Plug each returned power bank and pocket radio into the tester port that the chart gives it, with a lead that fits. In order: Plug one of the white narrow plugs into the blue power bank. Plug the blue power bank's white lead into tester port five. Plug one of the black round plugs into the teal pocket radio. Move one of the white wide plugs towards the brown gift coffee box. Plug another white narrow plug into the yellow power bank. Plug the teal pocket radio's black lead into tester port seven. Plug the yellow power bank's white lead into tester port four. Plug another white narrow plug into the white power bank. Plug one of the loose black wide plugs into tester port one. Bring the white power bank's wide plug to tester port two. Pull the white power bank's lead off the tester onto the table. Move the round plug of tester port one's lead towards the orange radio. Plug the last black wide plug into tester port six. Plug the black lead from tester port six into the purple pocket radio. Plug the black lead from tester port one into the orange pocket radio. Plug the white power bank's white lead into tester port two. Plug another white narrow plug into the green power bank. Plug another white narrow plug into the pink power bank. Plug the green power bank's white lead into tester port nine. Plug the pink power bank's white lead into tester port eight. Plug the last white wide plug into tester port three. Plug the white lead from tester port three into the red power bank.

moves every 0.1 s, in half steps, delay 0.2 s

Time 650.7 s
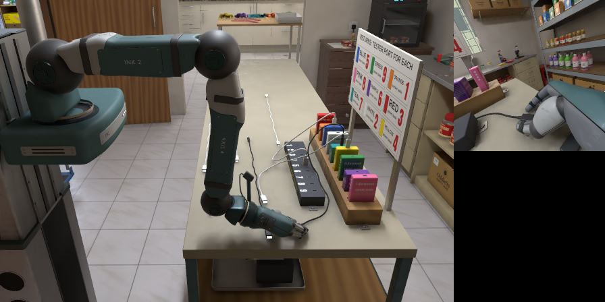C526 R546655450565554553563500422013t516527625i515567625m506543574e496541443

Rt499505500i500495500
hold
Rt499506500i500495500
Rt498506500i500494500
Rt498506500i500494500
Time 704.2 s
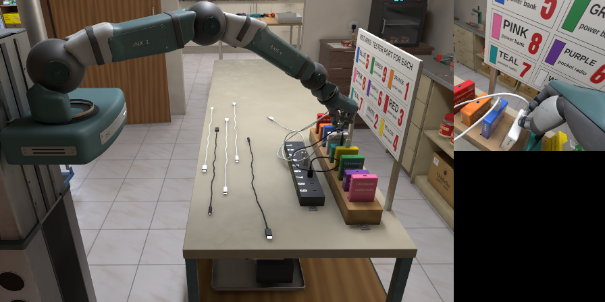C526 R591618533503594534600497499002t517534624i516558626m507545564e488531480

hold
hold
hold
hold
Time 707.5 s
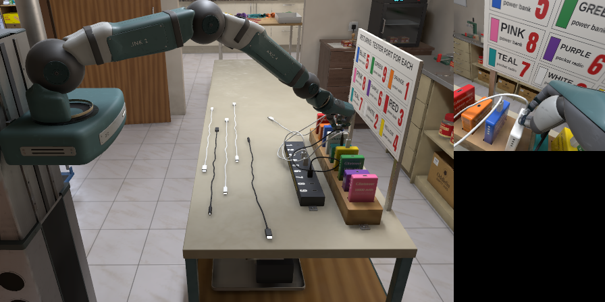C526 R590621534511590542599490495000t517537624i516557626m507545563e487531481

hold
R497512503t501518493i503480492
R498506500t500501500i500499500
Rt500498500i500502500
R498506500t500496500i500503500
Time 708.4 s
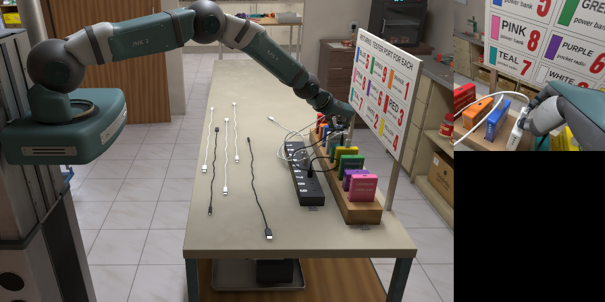C526 R589621534510591541599491495013t517528624i516567626m507545565e487530481

R495460481m500497505
R487450474496500499500i500498500m500499504
R473440459492496500500
R461438444488496501500m500500502
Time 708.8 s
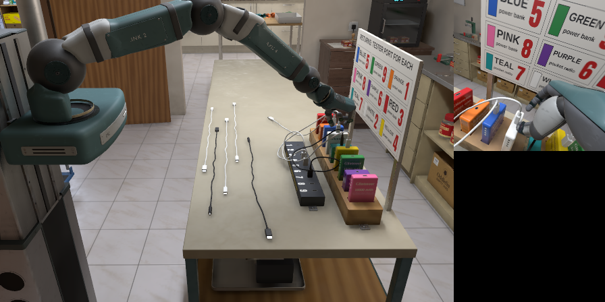C526 R588613530511591540599491494015t515526624i515568626m507543572e486521479

R447452429486496501500m500500502
R440472418486496501500
R437488415486498501500
R437496413486498501500
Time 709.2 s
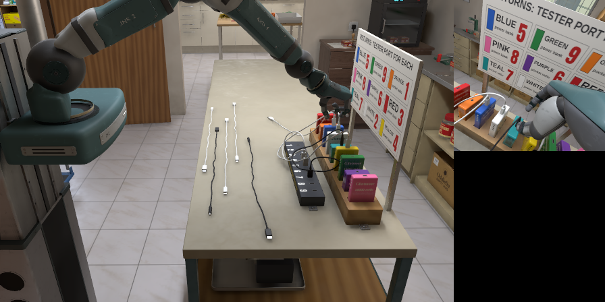C526 R578603515510594532599490498014t515526624i515568625m507543574e479503472

R437500413486498503500
R436500411486500503500
R436500411488500503500
R436500411488500503500
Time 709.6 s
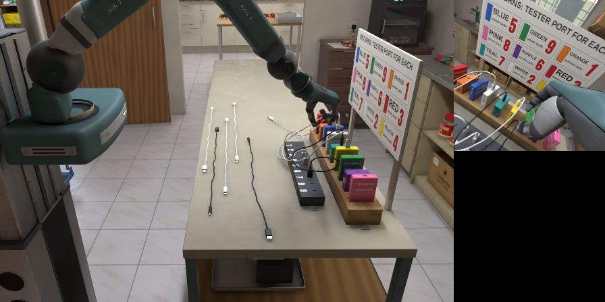C526 R564603496509597523600491500015t515526624i515568625m507543574e473491464

R438502410486502503500
R438502410486502503500
R438500410489502505500
R438502410489504505500
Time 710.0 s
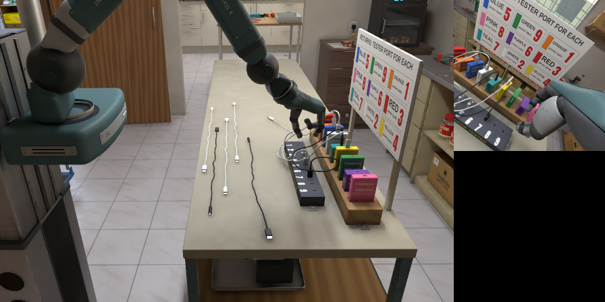C526 R551603477508599515600492499015t515526624i515568625m507543574e466483457

R438508408489504505500
R440518410487504505500
R445540419487502505500
R453562429489502505500
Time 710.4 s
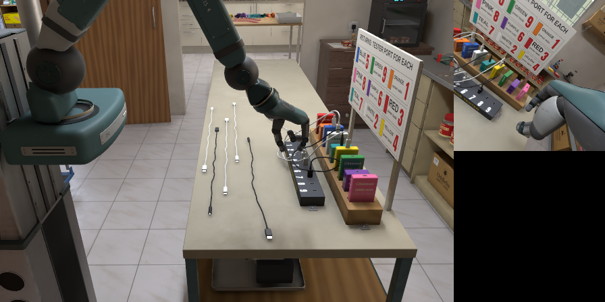C526 R537604458506600506600494497015t515526624i515568625m507543574e460478450

R465582443489500507500
R475594459491498506500
R482598469493496504500
R486592477494496501500
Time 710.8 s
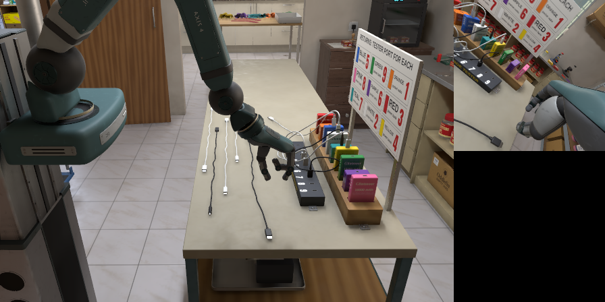C526 R529621447502600499600498497015t515526624i515568625m507543574e470486445

R487576483494498501500
R491556488496498501500
R496530493
hold
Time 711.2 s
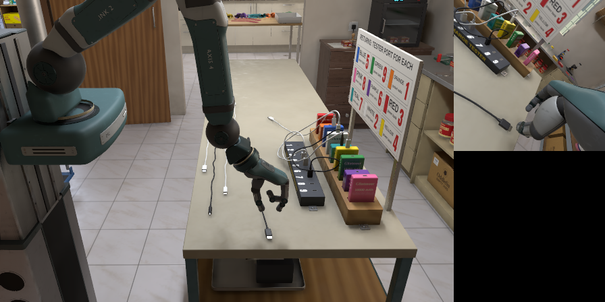C526 R526638443500600495600500500014t515526624i515568625m507543574e480498443

hold
hold
R499522504498498500500
R500542508498494500500
R500550510498494500500
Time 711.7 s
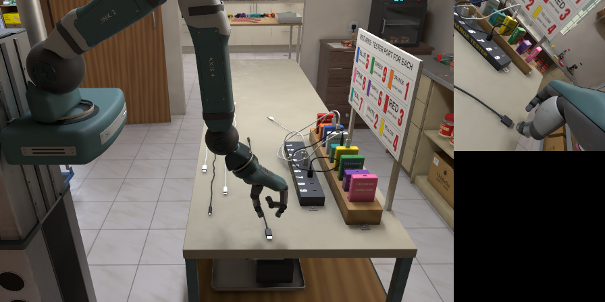C526 R526639442501600495600499500014t515526624i515568625m507543574e482501442

R499548511498494500500
R499542511
R500534510498496499500
R502526508
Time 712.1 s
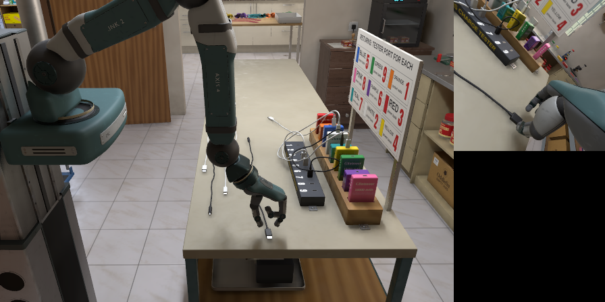C526 R526650444500600493600500504014t515526624i515568625m507543574e487510444

R499516504500498500500
R499508502
hold
hold
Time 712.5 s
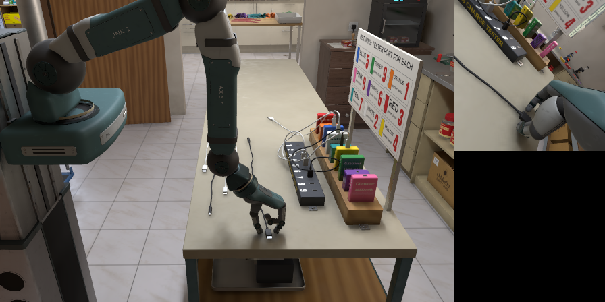C526 R526654446501600493600500506014t515526624i515568625m507543574e489514444

Rt500505500i500495500
hold
Ri500494500
Rt500504500i501493500
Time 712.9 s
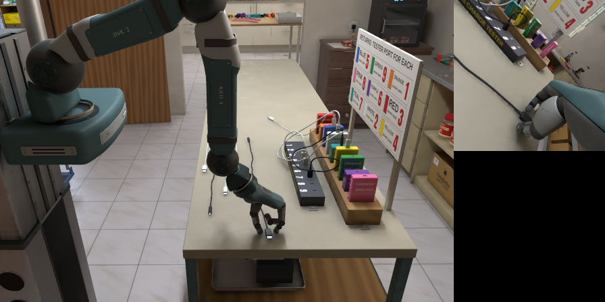C526 R526654446501600493600500506010t515529624i515566626m507543574e489514444

Rt500504500i501493500
Rt500504500i501492499
Rt500504500i501491499
Rt500501499i501494498
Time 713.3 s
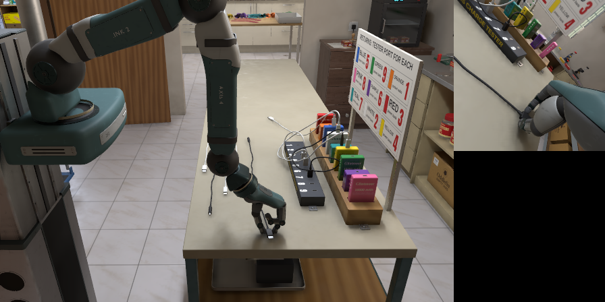C526 R526654446501600493600499506004t515533624i515562626m507543574e489514444

Rt500505498i501492497m500500498
Rm500500497
Rt501507498i501493498m500500497
Rt501506499m500500497
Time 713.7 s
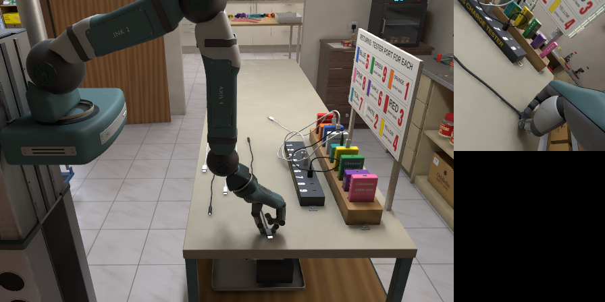C526 R526654446501600493600499506004t515533624i516560626m507543573e489514444

hold
Rm500500497
R498504500494490500500
R497504503481474499500m500500497
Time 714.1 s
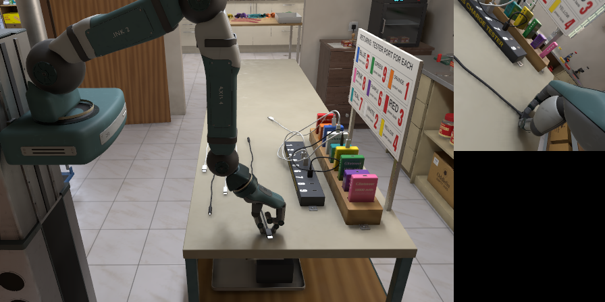C526 R526654446501600493600499506003t515533624i516560626m507543569e489514444

R497504505472462497500
R497506505469458493500
R495506505468458489500
R495508505468460487500
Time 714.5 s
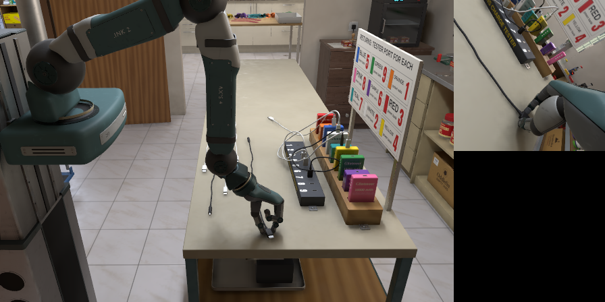C526 R526654446508597476595499530003t516533624i516560626m507544567e489515446

R497508505468462485500
R497508503467462482500
R497510503468464477500
R497512505467468475500
